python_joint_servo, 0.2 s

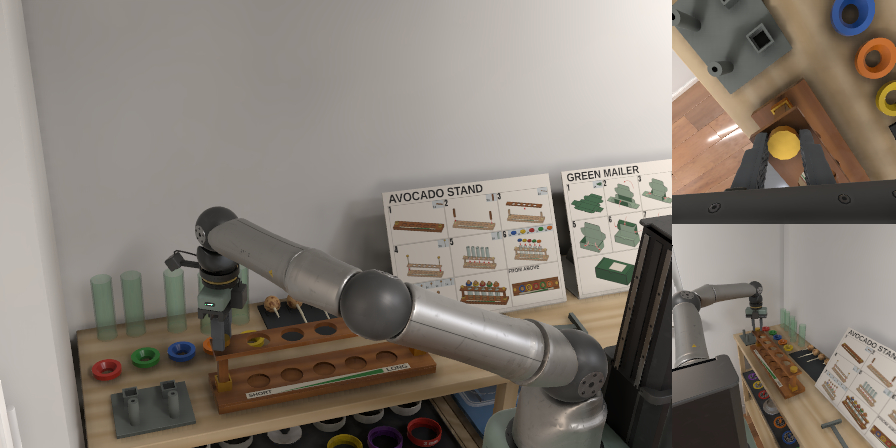R joints -4 62 -77 78 -120 -84 -39, 542 -337 136, 0 0 -100, -50 -87 0, 29. Torso joints 460. Base. Camera 765 865 985, -30 -84 -45, -95 33 3
arm.servo_j([-0.068, 1.089, -1.336, 1.360, -2.090, -1.467, -0.683])
arm.gripper.move(0.029)
torso.move(0.460)
base.move(0.000, 0.000, 0.000)

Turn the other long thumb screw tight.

arm.servo_j([-0.078, 1.123, -1.386, 1.361, -2.045, -1.497, -0.248])
arm.gripper.move(0.019)
